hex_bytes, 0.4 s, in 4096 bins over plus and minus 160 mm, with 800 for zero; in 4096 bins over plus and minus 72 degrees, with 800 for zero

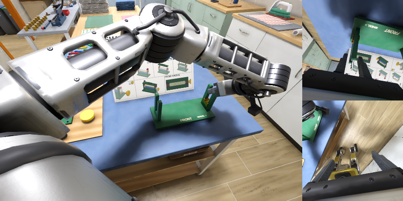R 279 151 49, 0 100 0, 85 0 -53, 110. L 254 354 384, -15 76 63, -97 0 -24, 31. Base. Head 32 47. Camera 1346, 0 73 68, 100 0 0

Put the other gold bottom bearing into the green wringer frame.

80080080080080080000047EA8473486880A87AB17800800800800800
